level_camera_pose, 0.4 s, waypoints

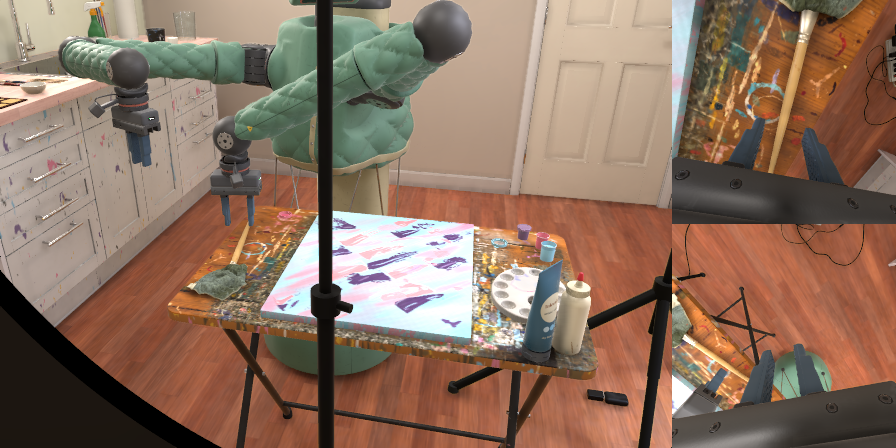R -451 451 1293, 0 100 1, -82 0 57, 24. L -228 593 1266, 1 100 0, -100 1 4, 45. Camera 667, 0 43 90, 100 0 0
R387613573500600501418500557024 L443648566501600500400501504045

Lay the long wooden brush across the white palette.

R387613573500600500418500557024 L442650567500600500400500503045
